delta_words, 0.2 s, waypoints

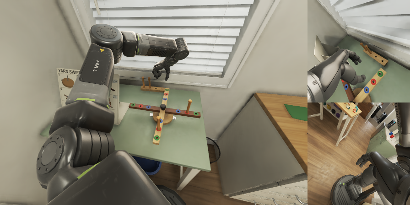R 363 340 -152, 0 100 0, -19 0 -98, 44, tips 15 17 125, 24 76 126, 6 76 125, -10 40 66, -21 39 60. L 40 370 598, 4 100 7, 84 0 -54, 44, tips 15 -17 124, 24 -76 126, 6 -76 125, -10 -40 66, -21 -40 59. Base. Head 45 43. Camera 1381, -2 70 71, 100 3 0

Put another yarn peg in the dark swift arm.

R right 0 tipaway 0t500500500i500500500m500500500r500500500l501500499 L left 36 down 7 away 51 tipaway 0 close 1t500500500i500500500m500500500r500500500l500501501 B500500500
